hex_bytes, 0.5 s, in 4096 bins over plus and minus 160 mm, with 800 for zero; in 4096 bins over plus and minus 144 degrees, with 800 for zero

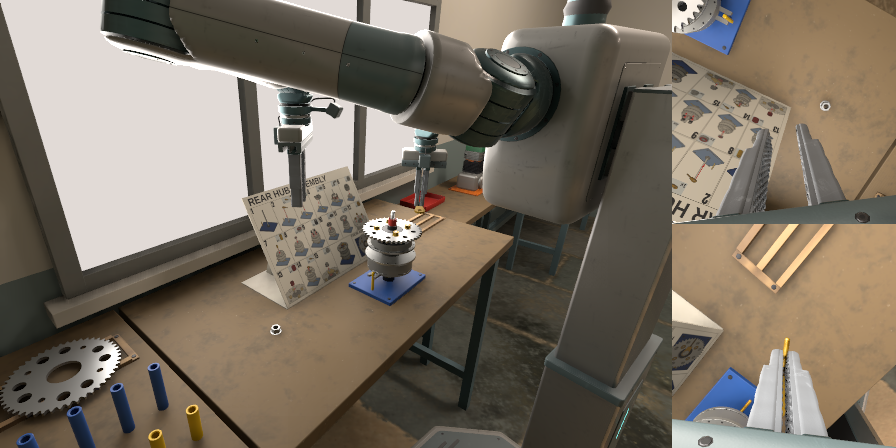R 263 404 1107, 0 100 1, 99 1 -15, 4. L -82 282 793, 0 100 0, -11 0 -99, 27. Base. Camera 579, 0 40 92, 100 -1 0

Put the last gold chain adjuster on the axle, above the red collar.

2027BC59A7FE7FF8F5FFF7FA807803800800800CA8800800800
